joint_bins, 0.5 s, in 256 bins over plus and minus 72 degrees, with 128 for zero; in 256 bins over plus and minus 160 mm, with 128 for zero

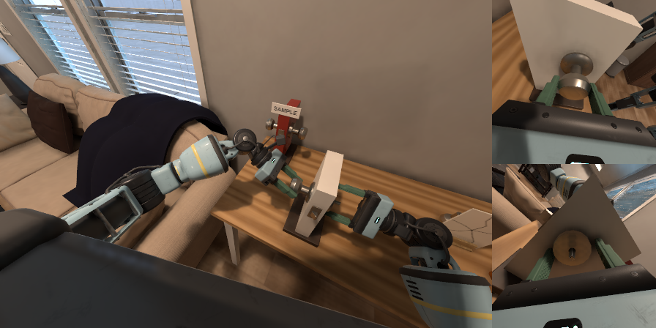R joints 25 26 -3 104 -71 68 -131, 454 -157 171, 25 97 -1, 47 -11 88, 77. L joints 74 20 -60 82 -72 66 -59, 477 -54 167, -24 -84 -48, -97 25 5, 54. Torso joints 474. Base. Camera 146 20 576, 68 17 -71, 24 -97 0

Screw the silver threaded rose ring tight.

129 129 127 128 129 127 139 121 128 128 128 128 128 128 128 102 128 128 128 128
